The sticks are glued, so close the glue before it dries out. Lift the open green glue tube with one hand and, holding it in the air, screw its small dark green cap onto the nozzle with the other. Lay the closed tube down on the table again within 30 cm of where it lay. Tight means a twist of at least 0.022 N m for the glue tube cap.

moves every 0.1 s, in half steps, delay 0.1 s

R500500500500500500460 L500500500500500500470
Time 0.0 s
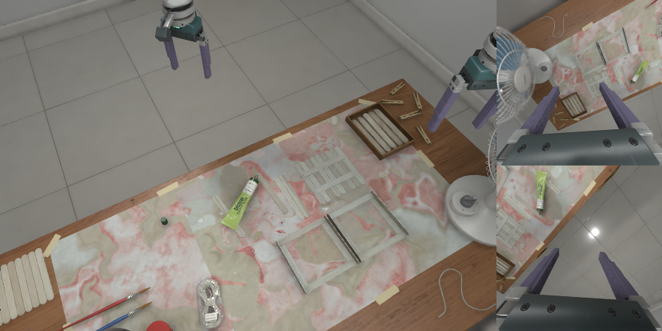C557 R463661423501600496408503540080e447592478 L595640359495600493401494490080e639578400

R497494490497508500460 L485498504497504500500
R490486473496522502460 L461494510494508501500
R482474449492538501500 L426490519490514503500
R476466430488552504460 L395488524488518504500
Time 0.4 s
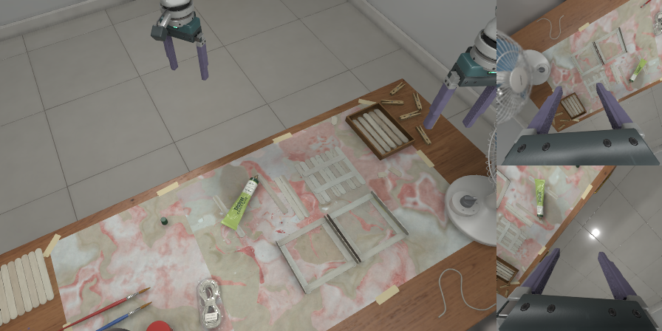C557 R462658418500600493415503552068e448593475 L588639360493599490400493495059e637581399

R471460419485558504466 L377486529485520504500
R469456412483562503500 L372482530484520506500
R470456413483560500500 L373482531484522506500
R470456413481560499500e519524438 L372484533483522503500
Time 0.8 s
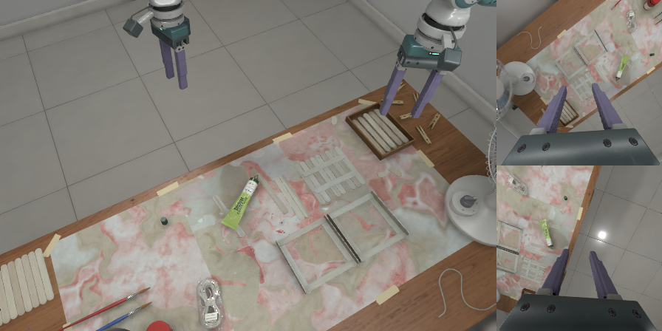C557 R456650401494599484443510581034e450599465 L563635366489597480401490510050e622591391

R470456413480558498500e520520436 L371484531483522503500e391516453
R470456413478558497500e520514436 L372482533483520503500e390492452
R469456412477558494500 L373482531483520503500e386474454
R469456415477558494500 L372482533482520502500e380466465
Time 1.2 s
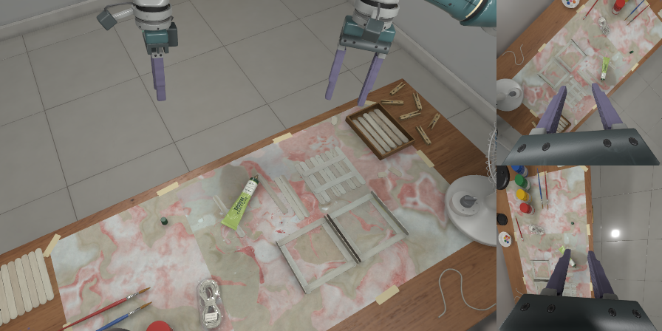C557 R450641384488596474480523595034e454602452 L537632372484594471404492525050e599592381

R469454415476558493500 L373482531482520502500e378470483
R469454415474558492500 L373482531483520500500
R471458419475554490500 L381486531484520501500
R476464430478548490500 L396486527486518500500
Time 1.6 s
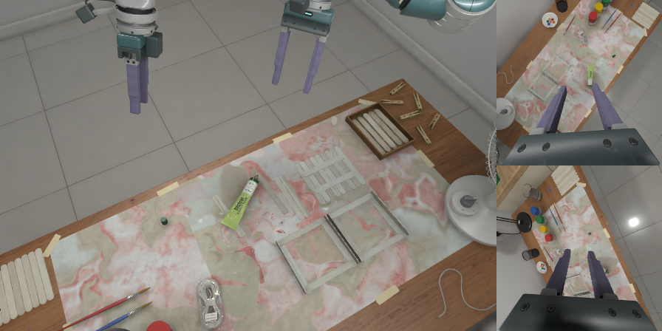C557 R444632367482592465519538590034e458600438 L513629378480590461408497539050e575586380

R482472446482540490500 L419490521488516499500
R486480461486530492500 L441492515493512500500
R492488477491518496500 L467498509494506501500
L485498504
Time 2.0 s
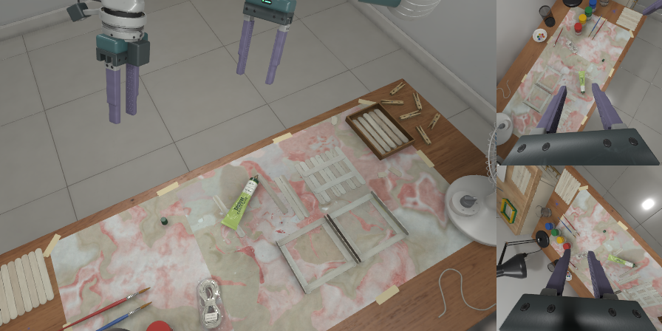C557 R441628358479589460541545580034e461598432 L500627381478587457411500546050e563584384

R498498499498502499500 L497500500500502500500
R500500500
hold
hold
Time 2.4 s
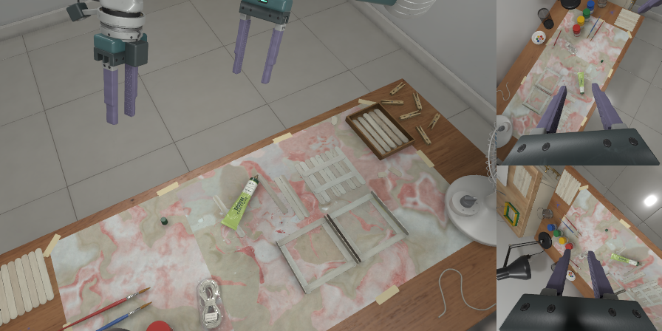C557 R441628358479589460542545579034e461598432 L499627381477587457412500547050e563583384

R500504500 L500504500
R500510500e503512500 L500512500e500514500
R500520500e501522498 L500520500e500522500
R502528501e501532498 L500528500e500530500
R500534500e500536500 L500532500e500534500
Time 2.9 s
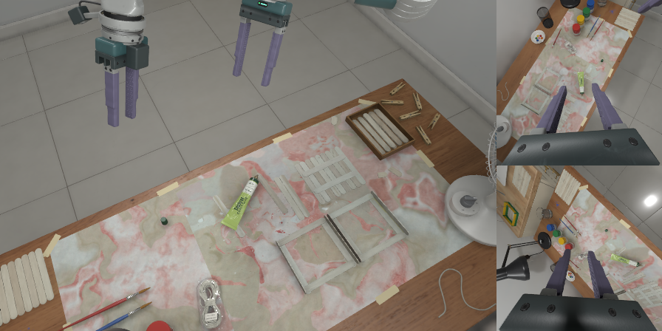C557 R441631358479589460542545579034e461602432 L499630381477587457412500547050e563587384

R500542500e500542500 L500540500e500542500
R500548500e500546500 L500548500e500548500
R500554500e500550503 L500556500e502552501
R500558500e502550504 L500558500e502552501
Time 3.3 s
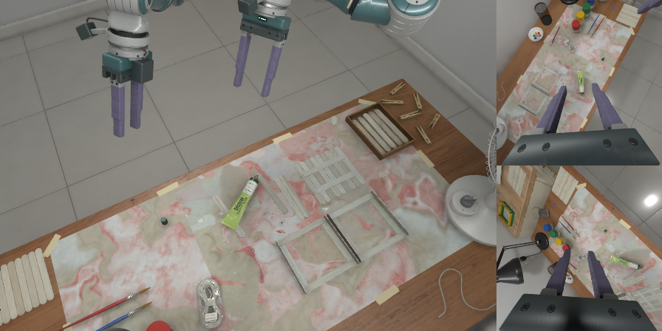C557 R441639358479589460542545579034e461610432 L499638381477587457412500547050e563596385

R500552500e500548503 L500552500e502548501
R500546500e500546500 L500546500e500544500
R500542500e500544500 L500542500e500544500
R500544500e500544500 L500544500e500544500
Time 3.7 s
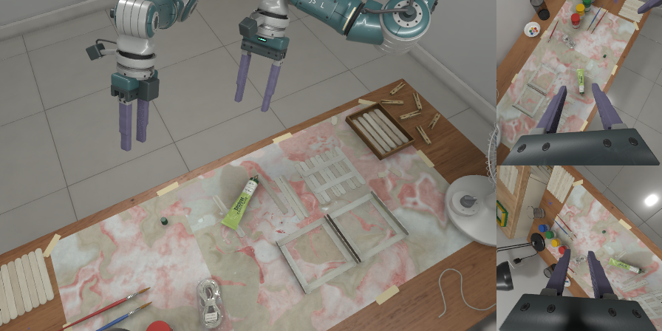C557 R441650358479589460542545579034e461620432 L499649381477587457412500547050e563606385

R500542500e500544500 L500542500e500544500
R500544500e500546500 L500546500e500546500
R500546500e500546500 L500546500e500546500
R501544498e500546500 L500544500e500544500
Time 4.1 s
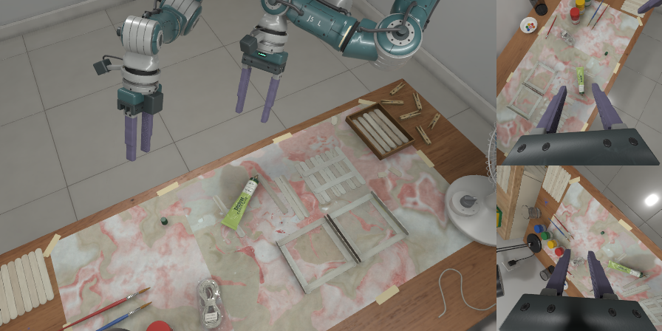C557 R441658358479589460542545579034e461629432 L499658381477587457412500547050e563615385

R500546500e500546500 L500546500e500546500
R500544500e500546500 L500544500e500546500
R500548500e499546502 L500548500e500546500
R500546500e500546500 L500546500e500546500
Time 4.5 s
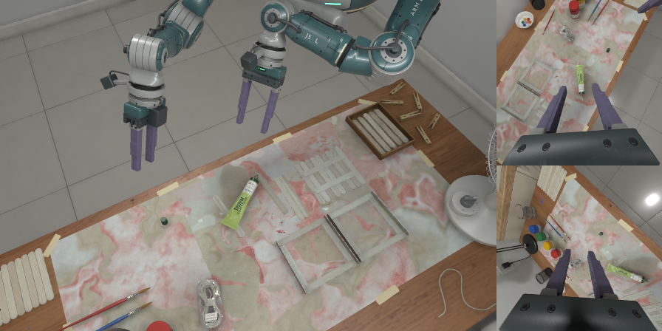C557 R441668358479589460542545579034e461638432 L499667381477587457412500547050e563624385

R500548500e502548501 L500548500e500546500
R502546501e500546500 L500544500e500546500
R500544500e500546500 L500544500e500544500
R500544500e500546500 L500546500e500546500
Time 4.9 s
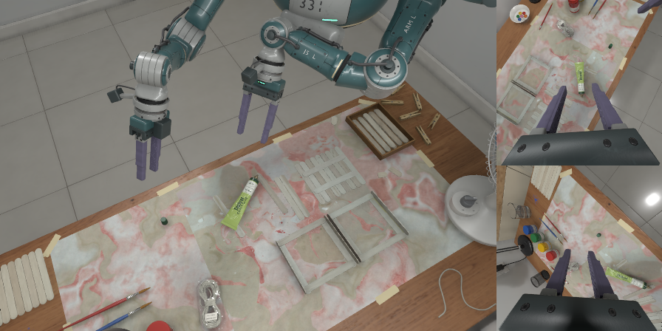C557 R441677358479589460542545579034e461647432 L499676381477587457412500547050e563633385

R500544500e500546500 L500544500e500546500
R500546500e500546500 L500546500e500546500
R500548500e500546500 L500546500e500546500
R500548500e500546500 L500548500e500546500
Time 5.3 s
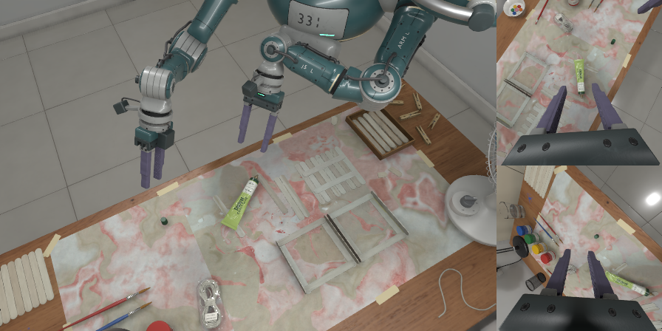C557 R441686358479589460542545579034e461656432 L499685381477587457412500547050e563642385

R500546500e500546500 L500546500e500546500
R500544500e500546500 L500546500e500546500
R500542500e500544500 L500542500e500544500
R500544500e500544500 L500544500e500544500
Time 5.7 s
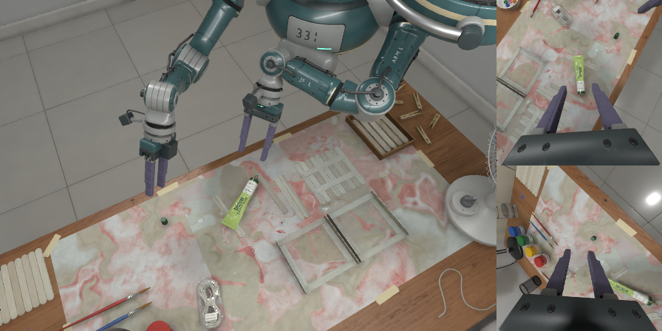C557 R441695358479589460542545579034e461666432 L499695381477587457412500547050e563651385

R500546500e500544500 L499544502e500544500
R500546500e500546500 L500546500e500546500
R500546500e500546500 L500546500e500546500
R500544500e500546500 L500546500e500546500
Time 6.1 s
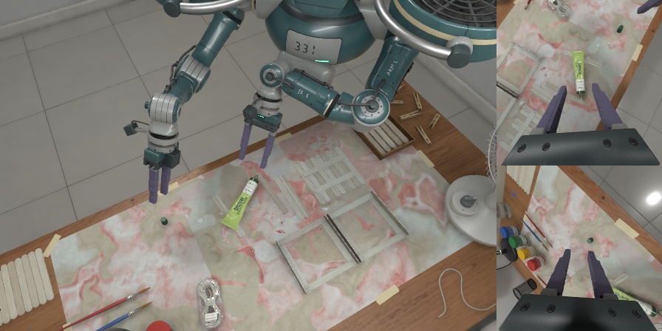C557 R441704358479589460542545579034e461675432 L499703381477587457412500547050e563660385

R500544500e500544500 L500544500e500544500
R500540500e498542499 L500538500e500542500
R500532500e498540496 L500532500e498540499
R500524500e498532496 L500524500e498530499
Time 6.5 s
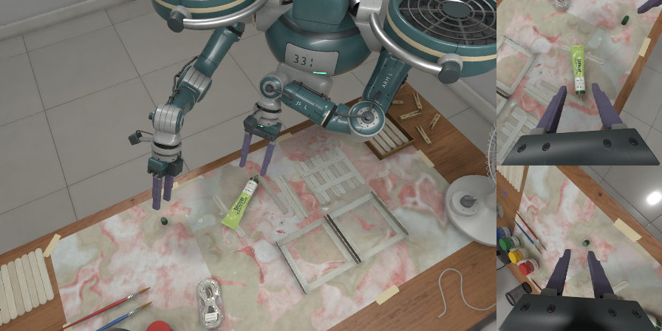C557 R441713358479589460542545579034e461683432 L499712381477587457412500547050e563669385

R500516500e498520499 L500516500e498520499
R500508500 L500508500
hold
hold
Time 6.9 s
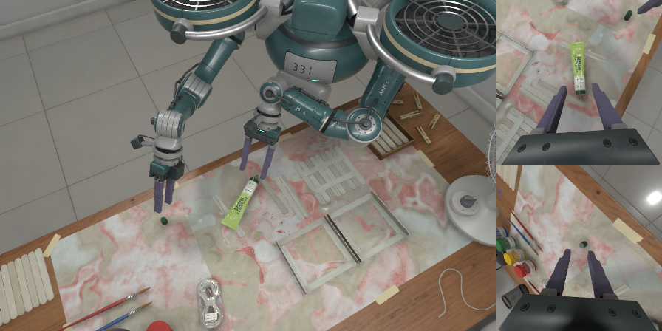C557 R441715358479589460542545579034e461686432 L499714381477587457412500547050e563672384

hold
R496512492511500495500 L497516493
R493524485521500490500 L492530487
R489538480526500487500 L489544480
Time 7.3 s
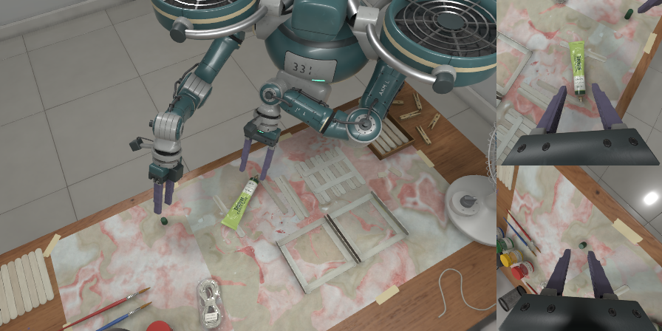C557 R441717357482592466543538582034e462682428 L499717380477587457412500547050e563672385

R490546483524500487500 L489552480
R496548492516500491500 L493552485
R500542497 L495544489
R500532500 L496532495
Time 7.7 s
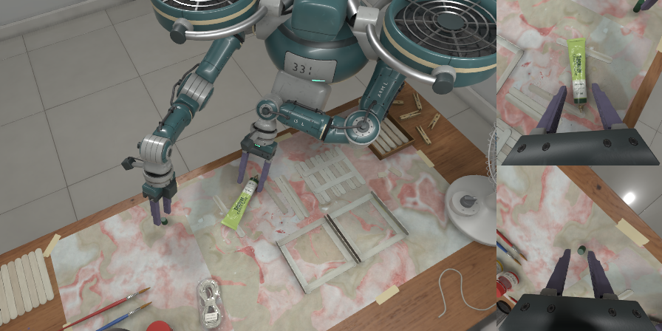C557 R440726354488597477545526586034e464676420 L497727377478587457412501547050e564676386

R500522500 L497522498
hold
L500504500
hold
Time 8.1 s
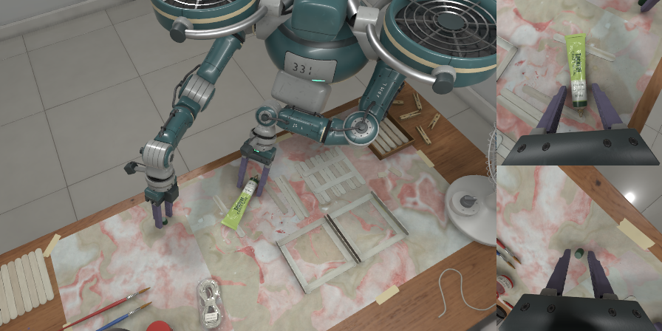C557 R440729354488597477545526586034e464677421 L497730377477587457412500547050e564677387

L500500500502500501500
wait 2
R500500500500500500497 L500500500500500500497
R500500500500500500496 L500500500500500500496
hold
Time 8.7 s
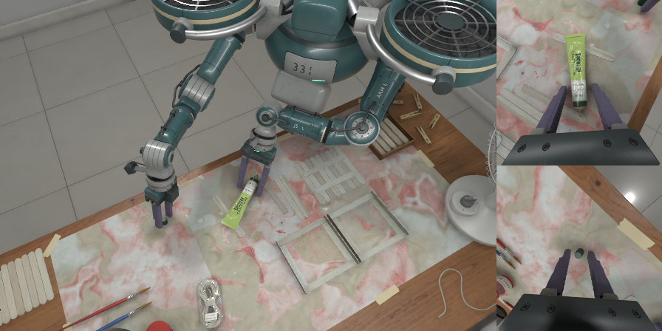C557 R440729355488597477545526586034e464677421 L497730377477587457412499547050e564677387

hold
R500502500500500500497
L500500500500500500497
R500500500500500500497
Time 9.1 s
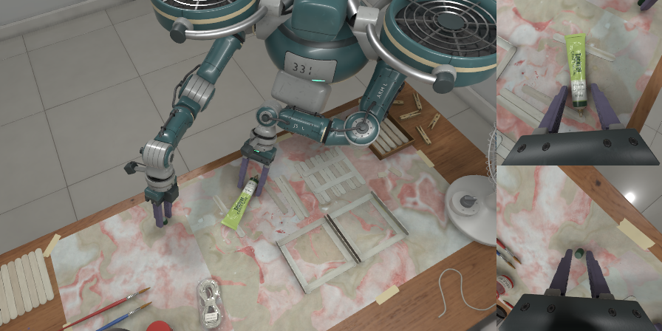C557 R440729354488597477545526586027e464677421 L497730377477587457412499547043e564677387

L500500500500500500497
R500500500500500500497
L500502500500500500497
R499500502500500500497
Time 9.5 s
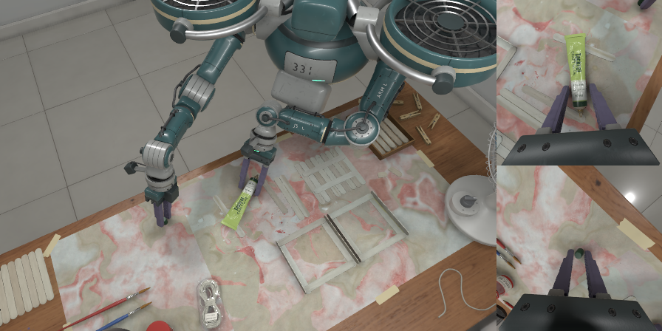C557 R440729354488597477545526586021e464677421 L497730377477587457412499547037e564677387

L500500500500500500497
R500500500500500500497
L500500500500500500497
R500502500500500500497
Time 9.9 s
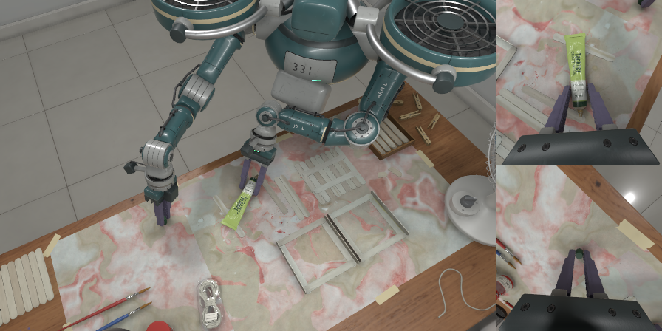C557 R439729355488597477545526586016e464677421 L497730377477587457412499547031e564677387

L502500501500500500497
hold
L501500498500500500497
hold
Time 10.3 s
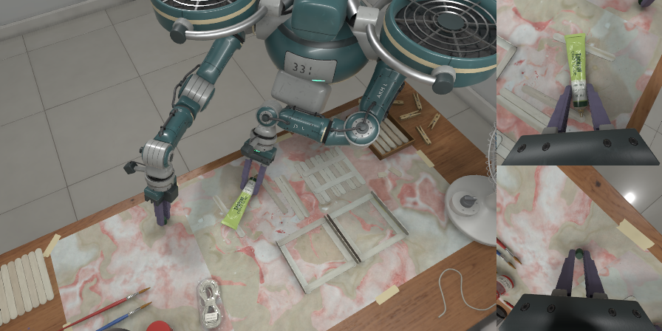C557 R439729355488596477545526586016e464677421 L497730377477587457412499547029e564677387

L500500500
R500496500 L500492500
R500484500502498501500 L500476500
R501464498502488504500 L501452498500498500500
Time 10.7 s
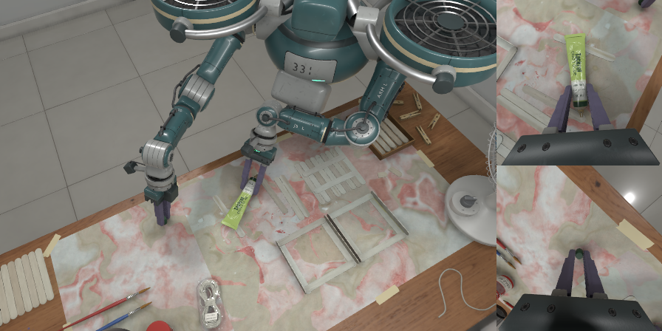C557 R439728355488597477544526586016e464677421 L497728377477587458412499547029e564676386

R501446498503474507500 L502428494502494504500
R512434501501458506500 L503420482508484510500
R530428502495446504500 L508428464513468519500
R549432503489440502500 L512446452519456525500
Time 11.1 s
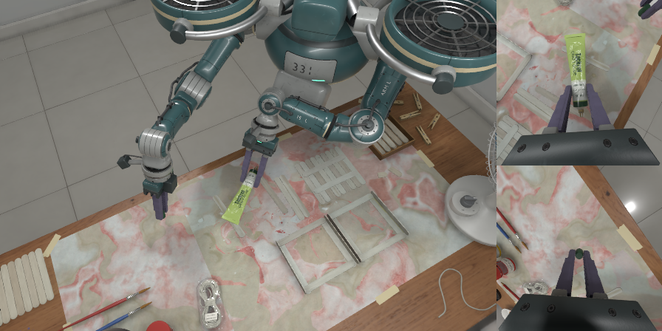C557 R442715355490596474520528594016e461675422 L498714373475588459408491537029e565671383

R565438504483436500500 L512460448521450529500
R573444504478436500500 L511472449521450529500
R577448505474436499500 L509478448521450529500
R581452506471436499500 L511480446521452529500
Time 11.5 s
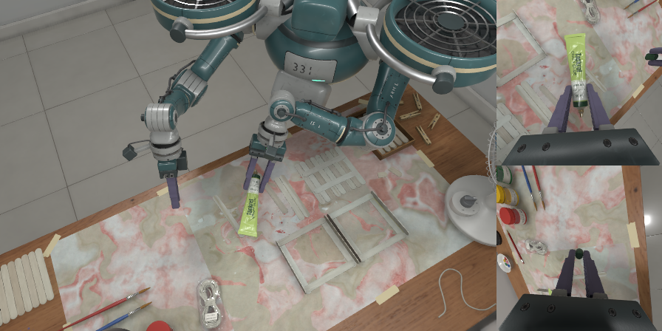C557 R455703356504591459479541589016e458678427 L500707363471588463405469501029e570671381

R584454505467438501500 L511482446521452529500
R585454504463438504500e503528524 L512482448521450529500
R585456504462440505500 L511482446519450528500
R585456504460444509500 L511484446519450528500
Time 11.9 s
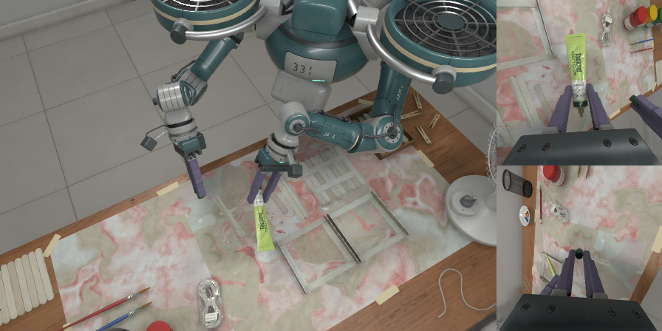C557 R472694357522580444445558560016e458683432 L502703352465587465419454465029e574672380

R587456502456446511500 L511484446521452529500
R586460499455448512500 L510484451519456528500
R589464494454450514500 L511486456516460523500
R578478486456456518500e521524508 L507490466512468518500
